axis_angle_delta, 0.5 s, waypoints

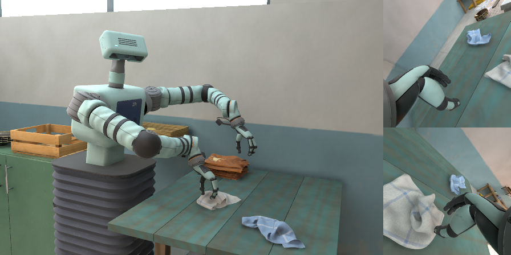R 476 -24 850, 0 0 -100, 92 -39 0, 39, tips 13 13 105, 18 66 105, 3 65 105. L 552 205 978, 0 0 -100, -94 33 0, 40, tips 13 -13 104, 18 -65 106, 4 -66 105. Base. Camera 926 -1256 1324, -39 91 -16, 92 40 3

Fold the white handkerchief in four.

right position: 0.0 0.0 -3.6; rotation: -0.18 -0.43 0.88 0.2; gripper: 4.0; thumb: 0.0 -0.1 0.0; index: 0.0 0.0 0.0; middle: 0.0 0.0 0.0
left position: 0.0 0.0 0.0; gripper: 4.0; thumb: 0.0 0.0 0.0; index: 0.0 0.0 0.0; middle: 0.0 0.0 -0.1
base: 0.0 0.0 0.0
